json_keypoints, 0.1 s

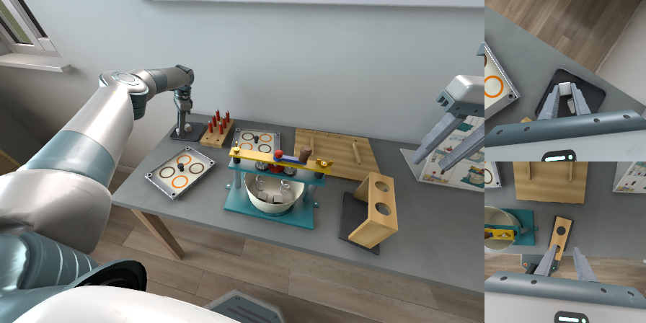R 529 -270 282, 0 0 -100, 0 -100 0, 42. L 711 570 30, -22 20 -96, 68 73 0, 29. Base. Head 20 46. Camera 132 28 562, 65 24 -72, 34 -94 0
{"right": {"points": [529.2, -269.4, 402.4, 529.4, -238.6, 282.4, 529.5, -300.6, 282.4]}, "left": {"points": [737.1, 546.1, 144.7, 727.8, 587.9, 30.0, 694.4, 552.2, 30.1]}, "base": [0.0, 0.0, 0.000], "head": [0.349, 0.801]}

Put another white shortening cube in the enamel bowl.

{"right": {"points": [529.3, -269.2, 402.4, 529.4, -238.4, 282.4, 529.6, -300.4, 282.5]}, "left": {"points": [737.1, 546.0, 155.3, 727.4, 587.4, 40.6, 694.8, 552.6, 40.6]}, "head": [0.347, 0.801]}
